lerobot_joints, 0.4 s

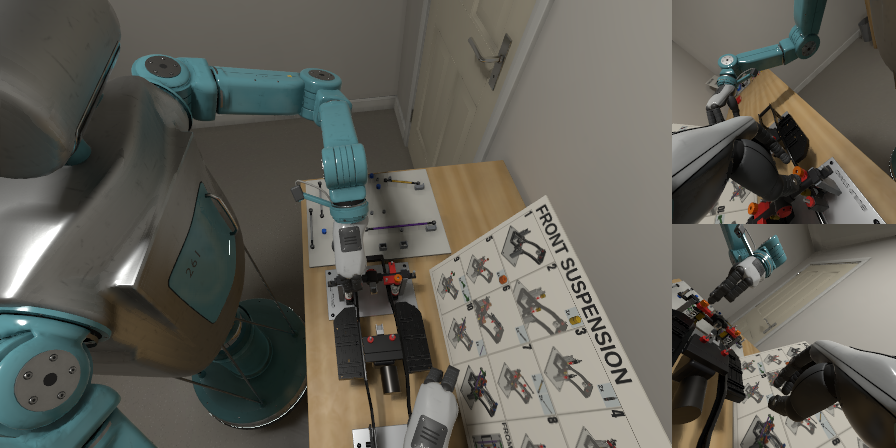R joints 29 31 -2 98 88 -70 -59, 529 -206 146, 35 44 -82, 29 78 55, 12, tips 15 33 124, 21 60 125, 4 60 125. L joints 73 28 -73 115 73 -67 1, 387 -15 132, 0 0 -100, -16 99 0, 10, tips 15 -29 124, 15 -65 126, 7 -44 74. Torso joints 323. Base. Camera 405 -289 732, -6 55 -83, 100 3 -6
{"right_j1.pos": 28.7, "right_j2.pos": 31.0, "right_j3.pos": -2.0, "right_j4.pos": 98.0, "right_j5.pos": 88.0, "right_j6.pos": -70.5, "right_j7.pos": -58.6, "right_grip.pos": 13, "right_thumb_x.pos": 14.8, "right_thumb_y.pos": 32.8, "right_thumb_z.pos": 124.3, "right_index_x.pos": 21.5, "right_index_y.pos": 59.7, "right_index_z.pos": 125.1, "right_middle_x.pos": 4.1, "right_middle_y.pos": 60.1, "right_middle_z.pos": 125.0, "left_j1.pos": 73.2, "left_j2.pos": 27.8, "left_j3.pos": -72.7, "left_j4.pos": 115.2, "left_j5.pos": 72.6, "left_j6.pos": -66.7, "left_j7.pos": 1.5, "left_grip.pos": 11, "left_thumb_x.pos": 15.5, "left_thumb_y.pos": -28.6, "left_thumb_z.pos": 124.1, "left_index_x.pos": 15.2, "left_index_y.pos": -64.6, "left_index_z.pos": 125.7, "left_middle_x.pos": 6.7, "left_middle_y.pos": -43.6, "left_middle_z.pos": 73.9, "t1.pos": 322.7, "forward.pos": 0.0, "left.pos": 0.0, "turn_left.pos": 0.0}

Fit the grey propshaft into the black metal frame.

{"right_j1.pos": 28.6, "right_j2.pos": 30.9, "right_j3.pos": -2.1, "right_j4.pos": 97.8, "right_j5.pos": 88.0, "right_j6.pos": -70.4, "right_j7.pos": -58.8, "right_grip.pos": 12, "right_thumb_x.pos": 15.0, "right_thumb_y.pos": 32.9, "right_thumb_z.pos": 123.8, "right_index_x.pos": 21.5, "right_index_y.pos": 59.9, "right_index_z.pos": 125.2, "right_middle_x.pos": 4.1, "right_middle_y.pos": 60.3, "right_middle_z.pos": 125.1, "left_j1.pos": 75.2, "left_j2.pos": 27.7, "left_j3.pos": -72.6, "left_j4.pos": 115.1, "left_j5.pos": 74.7, "left_j6.pos": -67.3, "left_j7.pos": 2.1, "left_grip.pos": 11, "left_thumb_x.pos": 16.1, "left_thumb_y.pos": -28.1, "left_thumb_z.pos": 124.2, "left_index_x.pos": 15.6, "left_index_y.pos": -64.4, "left_index_z.pos": 125.9, "left_middle_x.pos": 6.6, "left_middle_y.pos": -43.6, "left_middle_z.pos": 73.7, "t1.pos": 323.9, "forward.pos": 0.1, "left.pos": 0.2, "turn_left.pos": 0.0}
